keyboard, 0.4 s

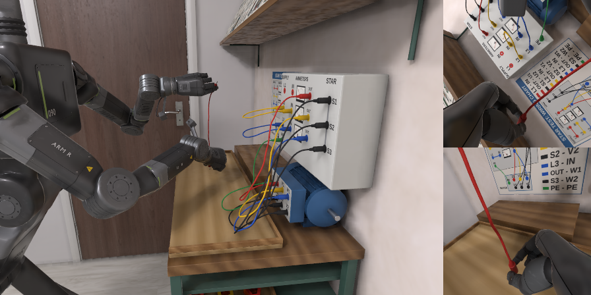R -48 345 987, -27 66 70, 93 -1 36, 4, tips 15 32 124, 16 59 126, 6 44 74, -10 40 67, -22 39 59. L -32 63 1009, 69 -4 73, -73 0 69, 1, tips 13 -35 125, 17 -57 126, 7 -44 66, -10 -42 59, -21 -40 53. Base. Camera 418, 0 28 96, 100 1 0

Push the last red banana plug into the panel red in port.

R> x4 thumb 1 6 -1 index 1 -7 -2 middle 0 0 -3 ring 0 0 -3 little 1 0 -2 L> x1
